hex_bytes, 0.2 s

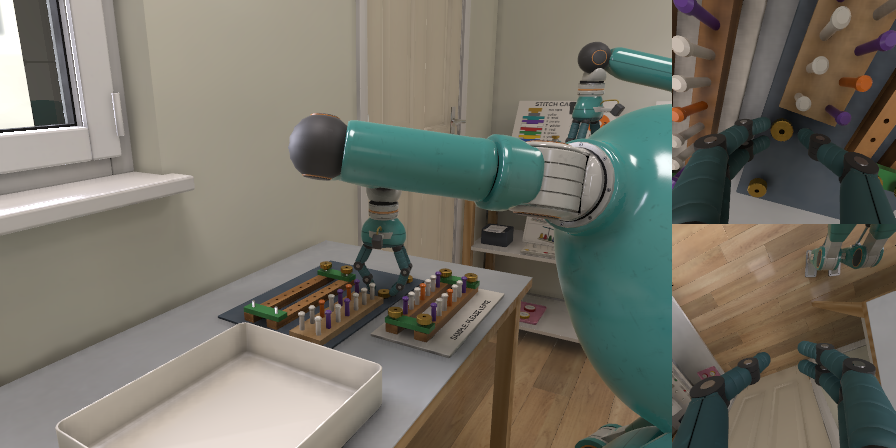R 612 200 1305, 0 100 0, -80 0 -60, 30, tips 0 -24 145, 12 23 147, -12 23 147. L 89 414 1013, 0 100 -1, -95 0 30, 29, tips 0 24 145, 12 -23 147, -12 -23 147. Base. Camera 445, -1 27 96, 100 2 0

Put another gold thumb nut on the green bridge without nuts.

800800800800800800C3E8008008008008008008008008007FA80783E800800800C49800800800800800800800800800800800800
